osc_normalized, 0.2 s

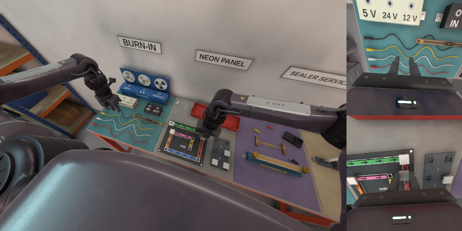R 411 -43 877, 0 0 -100, 2 -100 0, 27. L 375 479 923, 0 0 -100, 3 -100 0, 26. Base. Camera 121 27 1472, 51 19 -84, 35 -94 0

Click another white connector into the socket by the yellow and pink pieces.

[-0.072, 0.220, 0.001, 0.000, 0.000, 0.000, 0.70, 0.001, 0.002, -0.002, 0.000, 0.000, 0.000, 0.53, 0.000, 0.000, 0.000]
